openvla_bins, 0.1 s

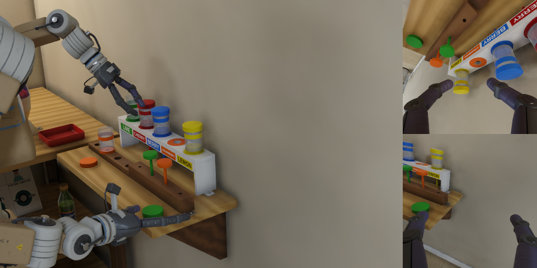R -93 172 1298, 64 -10 76, 77 4 -64, 126, tips 0 -74 146, 0 74 147. L -178 -75 1653, 67 73 16, 19 -37 91, 53, tips 0 35 146, 0 -34 146. Base. Camera 741, -4 -93 -36

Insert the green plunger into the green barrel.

128 128 128 128 128 128 255 128 128 128 128 128 128 134 141 120 128 128 128 107 128 128 128 128 128 128 128 128 128
